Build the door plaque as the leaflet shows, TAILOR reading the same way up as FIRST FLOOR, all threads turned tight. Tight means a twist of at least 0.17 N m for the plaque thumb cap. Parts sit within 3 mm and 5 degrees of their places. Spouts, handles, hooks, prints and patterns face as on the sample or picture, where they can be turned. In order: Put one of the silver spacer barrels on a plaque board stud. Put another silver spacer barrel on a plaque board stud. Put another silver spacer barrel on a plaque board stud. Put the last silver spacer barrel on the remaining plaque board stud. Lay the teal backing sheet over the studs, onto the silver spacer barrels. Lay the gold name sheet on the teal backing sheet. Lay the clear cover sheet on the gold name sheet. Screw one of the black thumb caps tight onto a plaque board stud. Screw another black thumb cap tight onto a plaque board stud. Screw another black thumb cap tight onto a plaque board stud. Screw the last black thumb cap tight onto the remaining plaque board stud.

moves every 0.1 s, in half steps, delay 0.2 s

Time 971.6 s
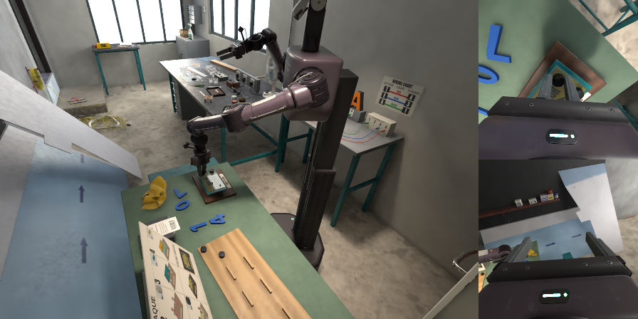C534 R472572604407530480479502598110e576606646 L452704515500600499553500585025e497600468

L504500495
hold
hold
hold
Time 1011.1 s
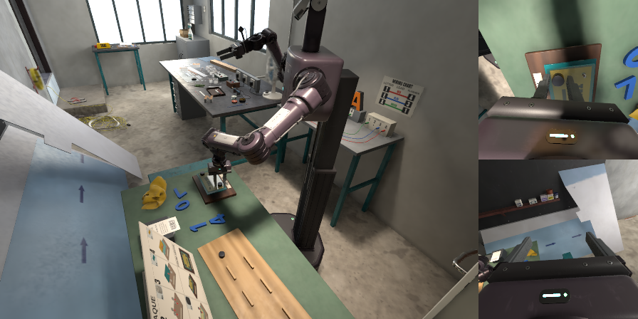C534 R472572604407530480479502598110e576606646 L477704492500600500409500458034e515613433

L503500497500392500500e512516505
L503500500499392502500e503506503
L501498498499400502500e499500502
L501498498500438500500
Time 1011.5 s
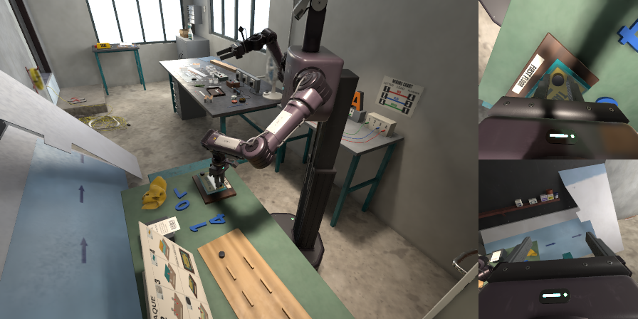C534 R472572604407530480479502598110e576606646 L477704492500600500468500405034e517616433

hold
hold
L501498498502500501466
hold
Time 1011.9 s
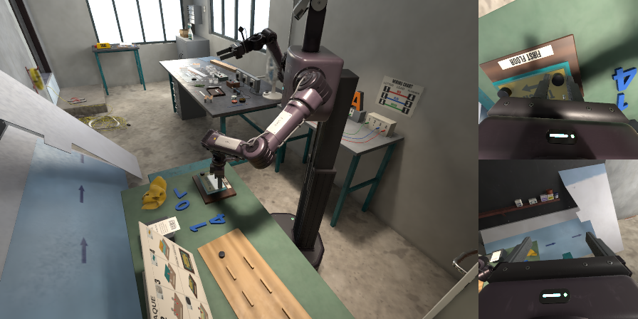C534 R472572604407530480479502598110e576606646 L477704492500600499506499400034e518616433

L503500497500500500500
hold
hold
hold
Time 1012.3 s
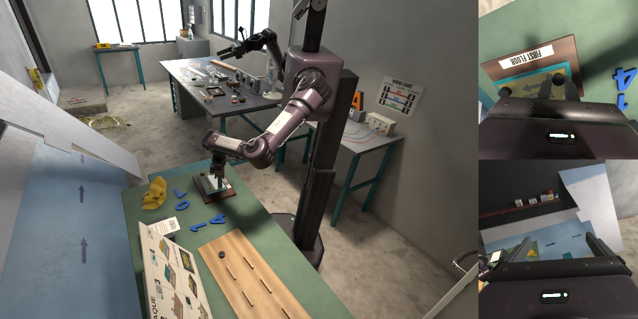C534 R472572604407530480479502598110e576606646 L477704492500600500506500400024e518616433

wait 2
L504500498500544500500
L504502498500588500500
L504502498500602500500
L504504498500604500500
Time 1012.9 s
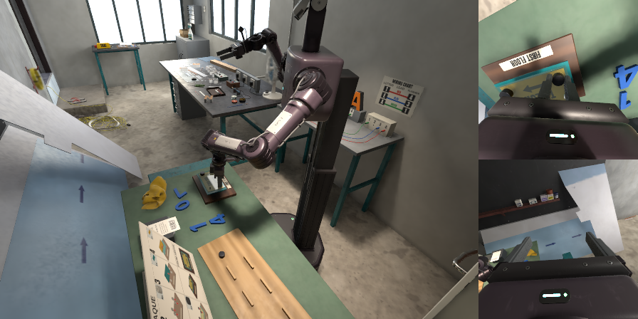C534 R472572604407530480479502598110e576606646 L477704492500600500484500401024e517615433

L504504498500606500500e480476502
L504504498500606500500
L504506498500604500500
L504506498500604500500
